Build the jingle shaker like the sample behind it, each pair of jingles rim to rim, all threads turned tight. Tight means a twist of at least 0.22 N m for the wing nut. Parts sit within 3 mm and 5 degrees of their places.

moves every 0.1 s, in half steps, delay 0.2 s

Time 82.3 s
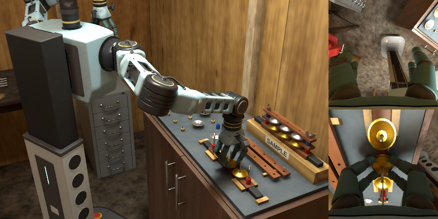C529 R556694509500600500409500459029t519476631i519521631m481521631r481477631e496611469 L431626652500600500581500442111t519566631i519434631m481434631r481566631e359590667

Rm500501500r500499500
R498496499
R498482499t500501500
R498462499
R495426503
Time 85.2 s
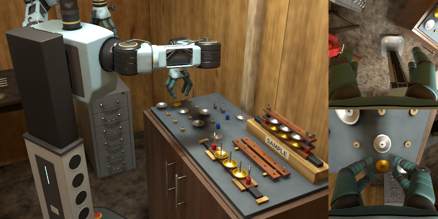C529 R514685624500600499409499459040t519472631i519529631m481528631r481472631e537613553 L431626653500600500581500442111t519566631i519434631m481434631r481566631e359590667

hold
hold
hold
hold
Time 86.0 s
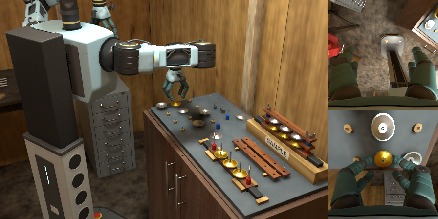C529 R512692630500600500409500459040t519472631i519529631m481528631r481472631e535617560 L431626653500600500581500442111t519566631i519434631m481434631r481566631e359590667

R501528498
hold
R499502498
hold
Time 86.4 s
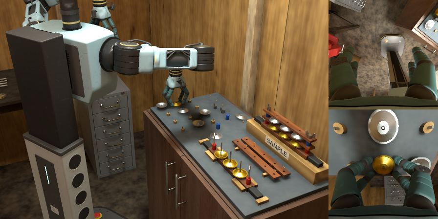C529 R512699630500600500409500459040t519472631i519529631m481528631r481472631e534620561 L431626653500600500581500442111t519566631i519434631m481434631r481566631e359590667

hold
Rt500505500i500495500m500495500r500505500
hold
Rt500505500i500495500r500505500
Rt500505500i500495500m500496500r500505500
Rt500505500i500495500m500496500r500505500
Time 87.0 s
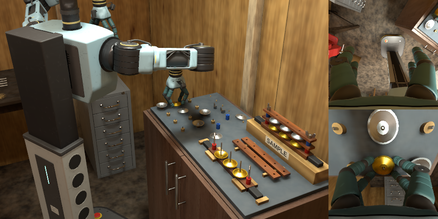C529 R512699630500600500409500459032t519476631i519525631m481524631r481476631e534620560 L431626653500600500581500442111t519566631i519434631m481434631r481566631e359590667

Rt499500500i500499500m500496500r500505500
Rt500501500i500498500m500499500r500502500
Rt500505498i500492498m500493498r500507498
Rt500509498i500488497m500489497r500511497
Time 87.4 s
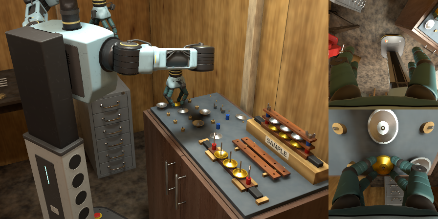C529 R512699630500600500409500459026t519479631i519522631m481521631r481479631e534620560 L431626653500600500581500442111t519566631i519434631m481434631r481566631e359590667

Rt500509497i500487496m500488496r500511496
R499492498t500508498i500488496m500489497r500511496
R499474498t500506498i500490497m500491497r500509497
R501442498i500491497m500492497r500508497
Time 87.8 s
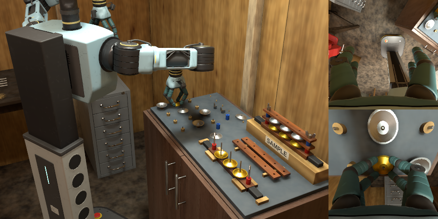C529 R512699630500600500409500459020t519482630i519518630m481518630r481483630e534620560 L431626653500600500581500442111t519566631i519434631m481434631r481566631e359590667

R502408494t500504499i500493498m500494498r500506498
R509388475t500505499i500492498m500493498r500507498
R517388444t500506498i500491497m500492497r500508497
R530414409t500507498i500489497m500490497r500510497
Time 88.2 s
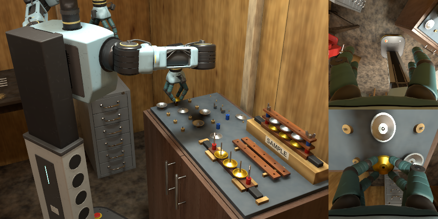C529 R513690630500600500409500459020t519483630i519519631m481518630r481483630e535617559 L431626653500600500581500442111t519566631i519434631m481434631r481566631e359590667

R542450381i500488496r500510496e525472382
R548478366
R549492360
R548500357
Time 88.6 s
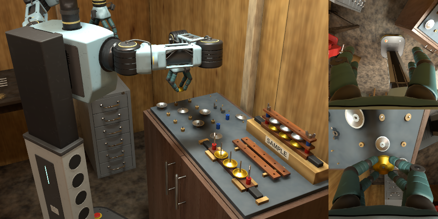C529 R517675617501600501409501459019t519483630i519518631m481518630r481483630e540610543 L431626653500600500581500442111t519566631i519434631m481434631r481566631e359590667

R548500357
R548500357
R548500357
R548500357
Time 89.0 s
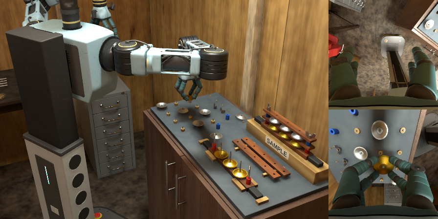C529 R526674592500600501409501459019t519483630i519518631m481518630r481483630e538609516 L431626652500600500581500442111t519566631i519434631m481434631r481566631e359590667

R548500357
R548500357e403502388
R548500357e400504401
R548502357e398502415
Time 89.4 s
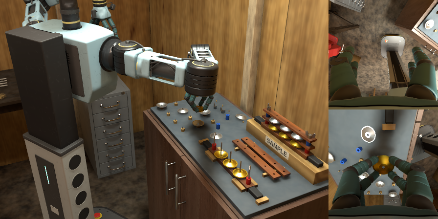C529 R535674567500600501409501459019t519483630i519518631m481518630r481483630e526609491 L431626652500600500581500442111t519566631i519434631m481434631r481566631e359590667

R548502357e400500430
R547504361e412498448
R542508372e425498462
R533518399
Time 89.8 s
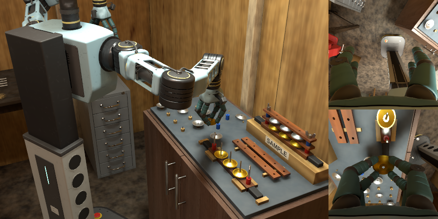C529 R544674542500600501409500459019t519483630i519518631m481518630r481483630e507610475 L431626652500600500581500442111t519566631i519434631m481434631r481566631e359590667

R519530435
R509530467
R501520488
Rt499505498i500491497m500492497r500508497
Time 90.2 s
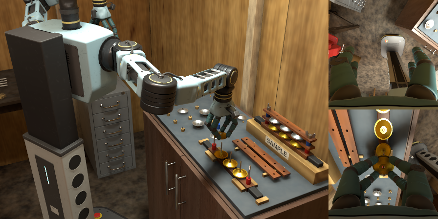C529 R550677524500600501409500459019t519483630i519518631m481518630r481483630e497609470 L431626652500600500581500442111t519566631i519434631m481434631r481566631e359590667

Rt499504499i500493498m500494498r500506498
hold
hold
R498500499
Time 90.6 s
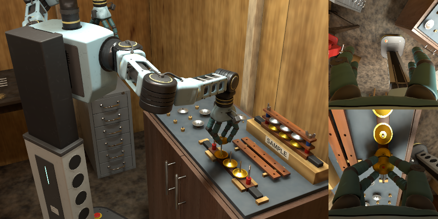C529 R550680522500600500409500459019t519483630i519518631m481518630r481483630e497609470 L431626652500600500581500442111t519566631i519434631m481434631r481566631e359590667

R498504499
R498506499
R498508499
R498510501
R498510501
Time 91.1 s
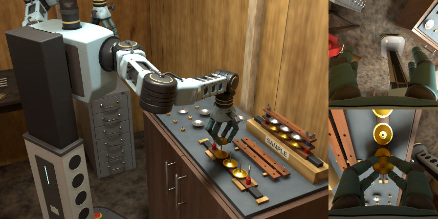C529 R550681522500600500409500459019t519483631i519518631m481518630r481483630e497609470 L431626652500600500581500442111t519566631i519434631m481434631r481566631e359590667

R498510499
R498510499
R498510499
R498510499
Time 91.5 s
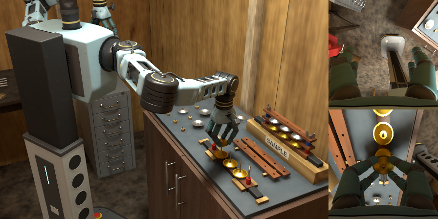C529 R550683523500600500409500459019t519483631i519518631m481518630r481483630e498609470 L431626652500600500581500442111t519566631i519434631m481434631r481566631e359590667

hold
hold
R496500499
hold
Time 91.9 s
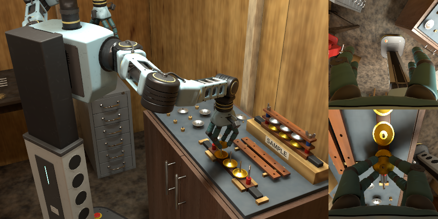C529 R551684523500600500409500459019t519483631i519518631m481518630r481483630e498609470 L431626652500600500581500442111t519566631i519434631m481434631r481566631e359590667

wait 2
R498510499
R499524498e505506503
R499536498e509506504
R498542499e509510504
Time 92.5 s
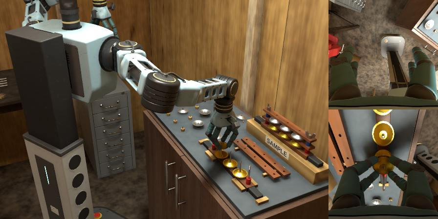C529 R550686523500600500409500459019t519483631i519518631m481518630r481483630e499609470 L431626652500600500581500442111t519566631i519434631m481434631r481566631e359590667

R496536499e509506504
R496526499t500505498i500491497m500492497r500508497
Rt500506498i500489496m500490497r500510497
R498504499t499504498i500493497m500494498r500506498
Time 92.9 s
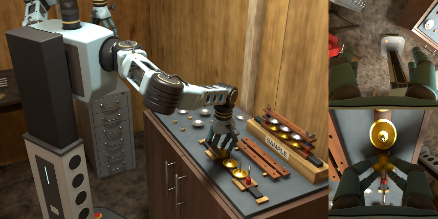C529 R550693523500600500409500459019t519483631i519518631m481518630r481483630e500610471 L432626652500600500581500442111t519566631i519434631m481434631r481566631e359590667

hold
hold
hold
Rt500504499i500493498
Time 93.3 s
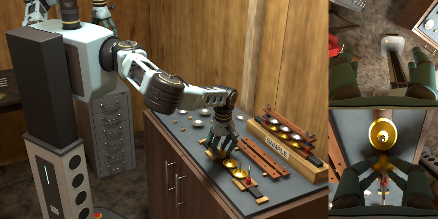C529 R550694523500600500409500459020t519483630i519518630m481518630r481483630e501610471 L431626652500600500581500442111t519566631i519434631m481434631r481566631e359590667

Rt500501500i500497499m500498499r500502499
Rt500495500i500504500m500504500r500495500
Rt500491501i500508501m500509501r500491501
Rt499490501i500509501m500510501r500490501
Rm500507501
